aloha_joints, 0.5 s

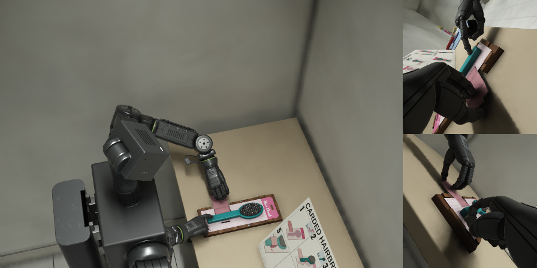R joints -9 7 -71 107 -59 -60 58, 278 119 17, 42 9 -90, 83 37 43, 0, tips 28 66 80, 24 92 102, 4 34 54, -8 31 50, -18 32 46. L joints -5 60 -24 102 111 -51 -104, 366 244 19, 25 -27 -93, 7 96 -26, 24, tips 13 -18 105, 17 -54 105, 4 -55 105, -10 -56 103, -23 -58 92. Torso joints 775. Base. Camera 75 -803 1762, 13 60 -79, 97 -23 -1
[-0.080, 1.050, -0.423, 1.780, 1.942, -0.898, -1.823, 0.30, 0.013, -0.018, 0.105, 0.017, -0.054, 0.105, 0.004, -0.055, 0.105, -0.010, -0.056, 0.103, -0.023, -0.058, 0.092, -0.157, 0.129, -1.237, 1.864, -1.024, -1.044, 1.004, 0.00, 0.028, 0.066, 0.080, 0.024, 0.092, 0.102, 0.004, 0.034, 0.054, -0.008, 0.031, 0.050, -0.018, 0.032, 0.046, 0.775, 0.000, 0.000, 0.000]

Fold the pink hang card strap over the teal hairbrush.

[0.066, 1.085, -0.625, 2.043, 1.232, -0.837, -1.101, 0.24, 0.013, -0.024, 0.104, 0.018, -0.057, 0.106, 0.003, -0.055, 0.105, -0.010, -0.056, 0.103, -0.023, -0.058, 0.092, -0.156, 0.127, -1.236, 1.861, -1.013, -1.048, 0.995, 0.00, 0.028, 0.066, 0.080, 0.023, 0.084, 0.104, 0.004, 0.034, 0.054, -0.008, 0.032, 0.049, -0.018, 0.032, 0.045, 0.775, 0.000, 0.000, 0.000]
